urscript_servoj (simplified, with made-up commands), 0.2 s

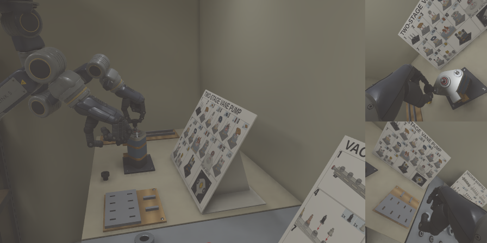R joints 10 -10 10 133 14 -88 -16, 353 -256 1053, 0 0 -100, 100 0 0, 16, tips 17 25 106, 17 69 108, 6 43 74, -10 40 66, -21 39 59. L joints 40 11 -69 112 -15 -87 24, 439 132 1015, 0 17 -99, -100 0 0, 12, tips 15 -27 124, 15 -65 125, 7 -45 63, -10 -42 56, -22 -42 51. Torso joints 751. Base. Camera 379 -959 1308, 21 94 -27, 97 -22 -2
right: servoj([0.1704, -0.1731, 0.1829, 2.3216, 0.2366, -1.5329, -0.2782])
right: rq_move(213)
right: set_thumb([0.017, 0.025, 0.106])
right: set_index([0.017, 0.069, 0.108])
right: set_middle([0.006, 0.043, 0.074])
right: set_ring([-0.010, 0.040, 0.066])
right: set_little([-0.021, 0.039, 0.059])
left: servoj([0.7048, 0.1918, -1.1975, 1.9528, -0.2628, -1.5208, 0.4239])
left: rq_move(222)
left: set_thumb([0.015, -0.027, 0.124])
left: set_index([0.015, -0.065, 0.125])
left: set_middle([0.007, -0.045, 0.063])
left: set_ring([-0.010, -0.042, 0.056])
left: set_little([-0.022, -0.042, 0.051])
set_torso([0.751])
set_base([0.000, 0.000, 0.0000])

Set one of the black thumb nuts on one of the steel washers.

right: set_little([-0.021, 0.040, 0.059])
left: servoj([0.7171, 0.1707, -1.2018, 1.9449, -0.2771, -1.5001, 0.4148])
left: rq_move(255)
left: set_thumb([0.016, -0.041, 0.120])
left: set_index([0.017, -0.050, 0.121])
left: set_ring([-0.011, -0.043, 0.056])
left: set_little([-0.021, -0.041, 0.051])
